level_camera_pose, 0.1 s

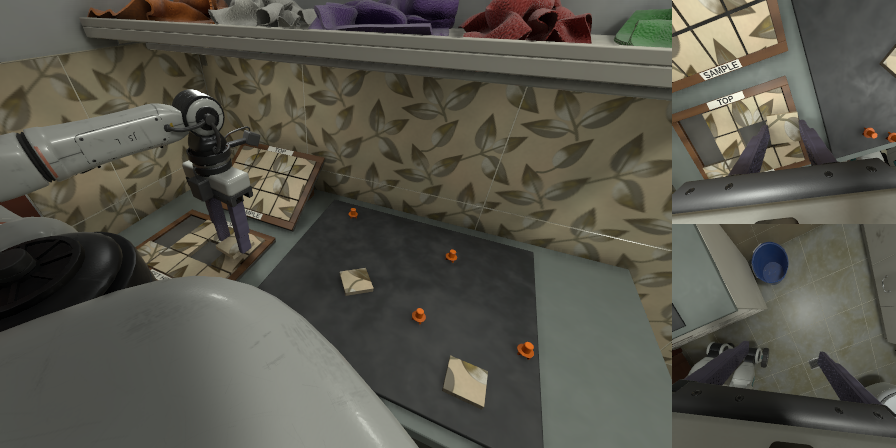R 477 258 -170, 0 100 0, 56 0 -83, 128. L -212 412 475, 1 100 -1, 81 -1 -58, 55. Base. Head 56 38. Camera 477, 0 62 79, 100 0 0
R619564208500600500556500417128 L447603369501600499581499442055 B500500500 E500500

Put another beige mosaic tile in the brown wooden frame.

R619565208 L436605371500600500588500452047
